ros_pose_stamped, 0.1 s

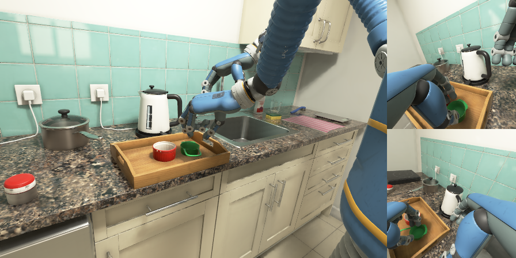R 609 -382 218, 9 32 -94, 97 -26 0, 106, tips 26 9 198, 37 141 200, 7 141 200, -22 142 194. L 667 -218 109, 23 -30 -93, -97 -9 -21, 34, tips 26 -44 198, 42 -105 200, 11 -105 199, -18 -65 105. Camera 560 548 380, 16 -93 -32, -98 -19 7
right_pose: {position: {x: 0.6093, y: -0.3821, z: 0.2179}, orientation: {x: -0.782, y: -0.600, z: -0.135, w: 0.103}}
right_gripper: {position: 0.1056}
right_thumb: {thumb_x: 0.0263, thumb_y: 0.0092, thumb_z: 0.1982}
right_index: {index_x: 0.0372, index_y: 0.1406, index_z: 0.1998}
right_middle: {middle_x: 0.0071, middle_y: 0.1408, middle_z: 0.1997}
right_ring: {ring_x: -0.0218, ring_y: 0.1419, ring_z: 0.1938}
left_pose: {position: {x: 0.6667, y: -0.2183, z: 0.1094}, orientation: {x: 0.712, y: -0.676, z: 0.190, w: 0.029}}
left_gripper: {position: 0.0343}
left_thumb: {thumb_x: 0.0260, thumb_y: -0.0445, thumb_z: 0.1976}
left_index: {index_x: 0.0418, index_y: -0.1048, index_z: 0.1999}
left_middle: {middle_x: 0.0112, middle_y: -0.1047, middle_z: 0.1995}
left_ring: {ring_x: -0.0182, ring_y: -0.0652, ring_z: 0.1046}

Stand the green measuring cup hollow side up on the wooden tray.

right_pose: {position: {x: 0.6095, y: -0.3818, z: 0.2180}, orientation: {x: -0.782, y: -0.600, z: -0.135, w: 0.103}}
right_gripper: {position: 0.1060}
right_thumb: {thumb_x: 0.0264, thumb_y: 0.0093, thumb_z: 0.1982}
right_index: {index_x: 0.0371, index_y: 0.1408, index_z: 0.1998}
right_middle: {middle_x: 0.0072, middle_y: 0.1414, middle_z: 0.1997}
right_ring: {ring_x: -0.0218, ring_y: 0.1421, ring_z: 0.1938}
left_pose: {position: {x: 0.6733, y: -0.1797, z: 0.1597}, orientation: {x: 0.711, y: -0.677, z: 0.187, w: 0.031}}
left_gripper: {position: 0.0346}
left_thumb: {thumb_x: 0.0261, thumb_y: -0.0436, thumb_z: 0.1978}
left_index: {index_x: 0.0420, index_y: -0.1049, index_z: 0.1999}
left_middle: {middle_x: 0.0112, middle_y: -0.1048, middle_z: 0.1994}
left_ring: {ring_x: -0.0182, ring_y: -0.0649, ring_z: 0.1062}
